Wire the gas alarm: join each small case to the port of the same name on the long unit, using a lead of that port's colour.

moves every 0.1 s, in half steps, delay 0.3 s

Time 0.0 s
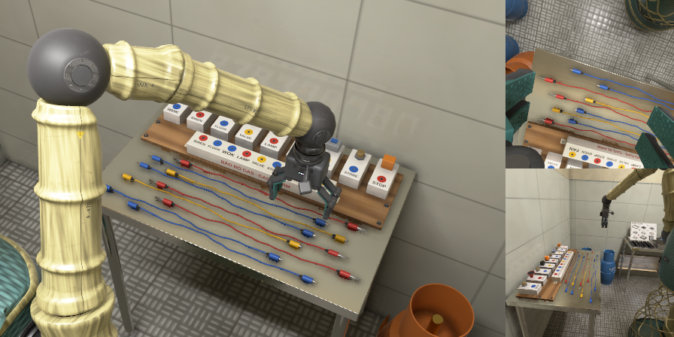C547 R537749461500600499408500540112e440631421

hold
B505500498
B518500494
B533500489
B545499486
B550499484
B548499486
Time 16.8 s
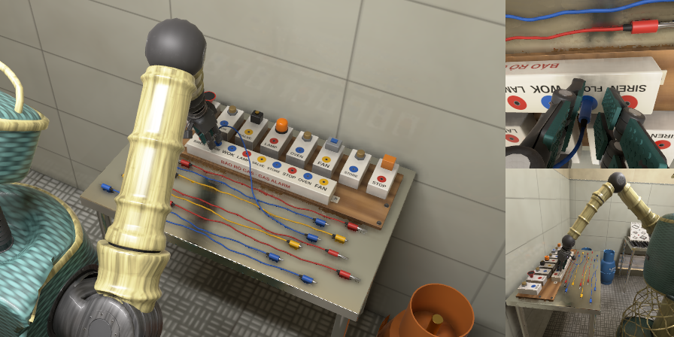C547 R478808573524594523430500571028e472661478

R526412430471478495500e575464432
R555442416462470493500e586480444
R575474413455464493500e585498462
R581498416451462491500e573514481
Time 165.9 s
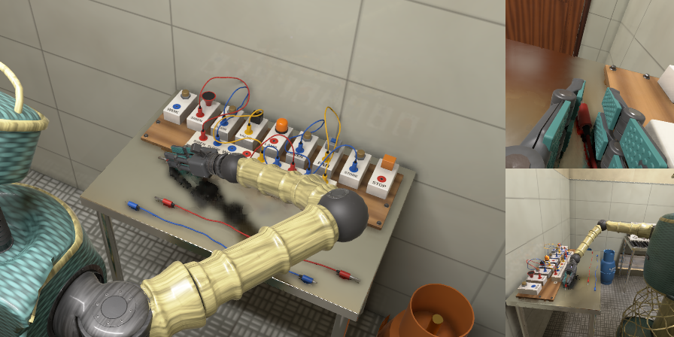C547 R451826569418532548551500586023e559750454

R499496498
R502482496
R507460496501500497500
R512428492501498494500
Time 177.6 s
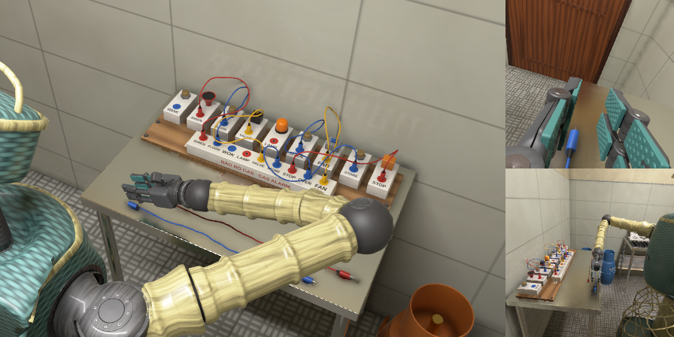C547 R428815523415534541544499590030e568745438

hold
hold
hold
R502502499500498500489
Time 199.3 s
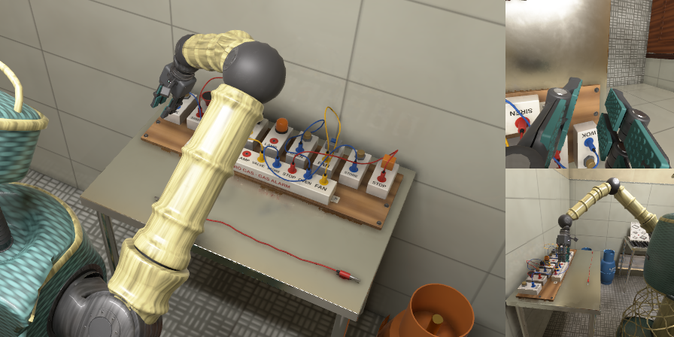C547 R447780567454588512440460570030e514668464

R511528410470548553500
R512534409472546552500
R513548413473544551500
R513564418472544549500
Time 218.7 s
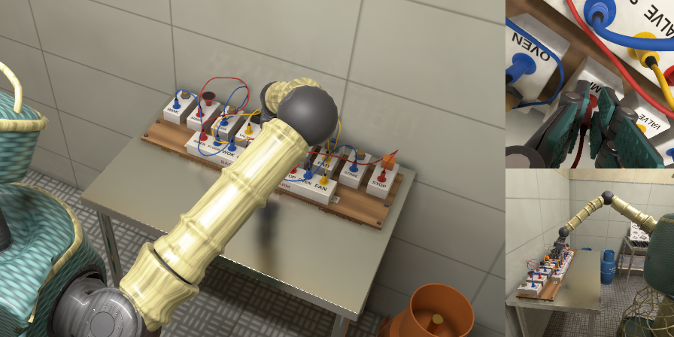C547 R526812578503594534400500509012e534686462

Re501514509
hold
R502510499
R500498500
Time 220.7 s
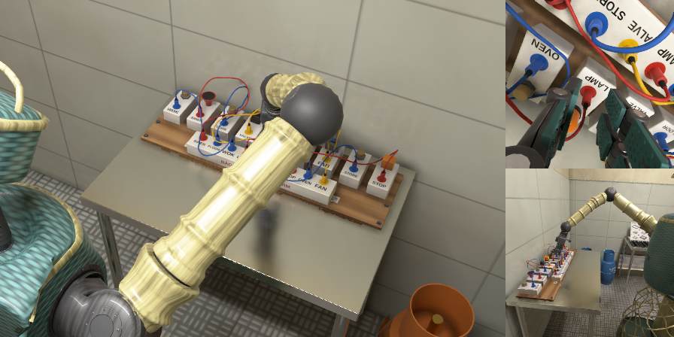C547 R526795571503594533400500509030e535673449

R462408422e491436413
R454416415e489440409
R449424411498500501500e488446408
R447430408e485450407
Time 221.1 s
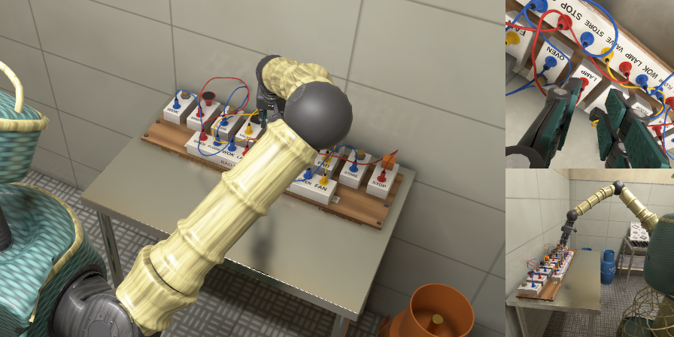C547 R521773557504594533400500509030e534659431

R445432407e484454406
R443436406498500501540e483460404
R442438404e483466401
R446440406e486474404
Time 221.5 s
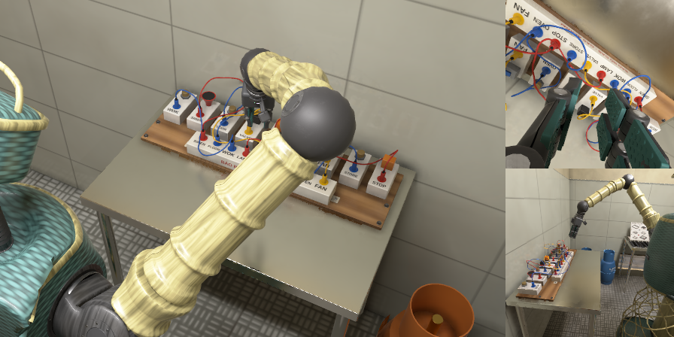C547 R510756538504594533400500510030e530648410

R449444414e492484410
R459454433e515506431
R473470455e535524455
R488486477e534526478
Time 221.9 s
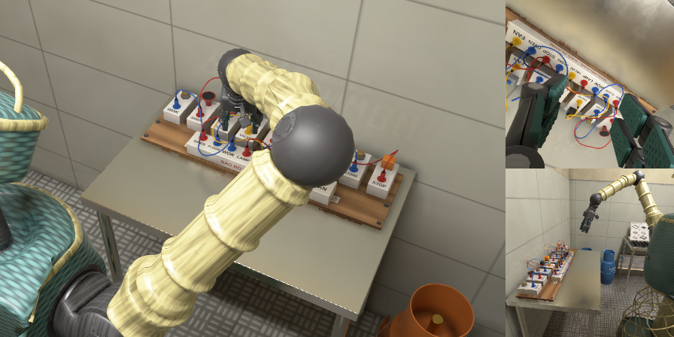C547 R499743518504594534400500510070e527641390

R495496492
hold
hold
hold
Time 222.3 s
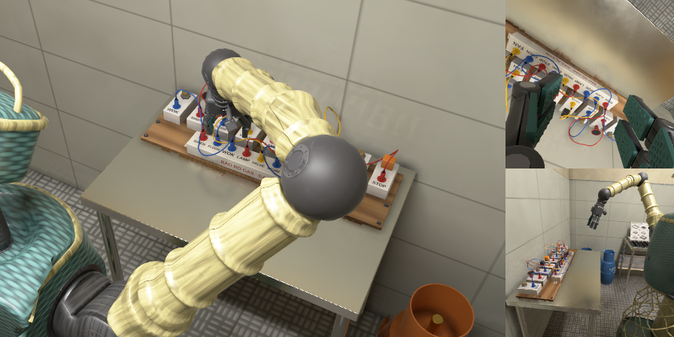C547 R494738510503594533400500510070e532645383

hold
hold
hold
hold
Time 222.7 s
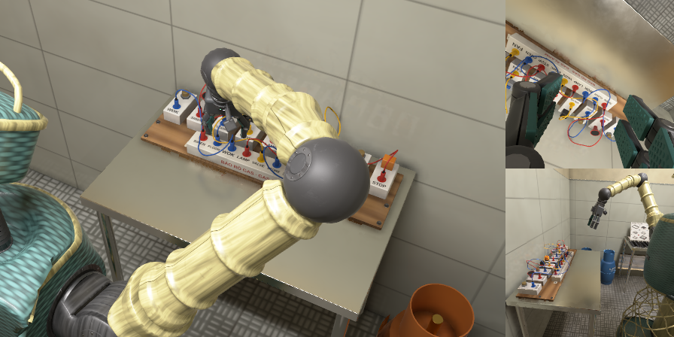C547 R494737510503594533400500510070e532645383

hold
hold
hold
hold
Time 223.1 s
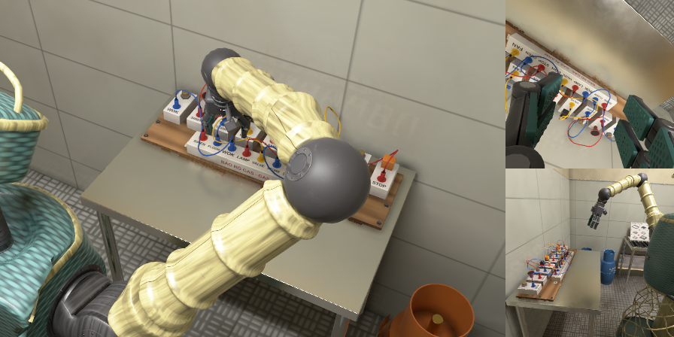C547 R494737510503594533400500510070e532645383

hold
hold
hold
hold
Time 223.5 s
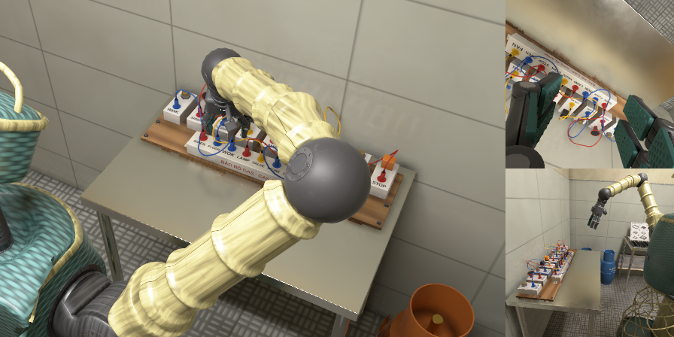C547 R494737510503594533400500510070e532645383

hold
hold
hold
hold
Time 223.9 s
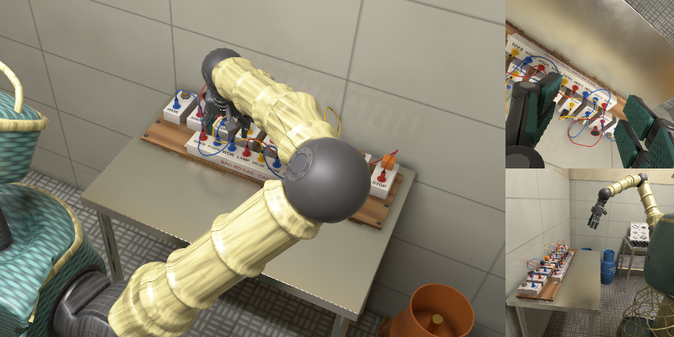C547 R494737510503594533400500510070e532645383

done
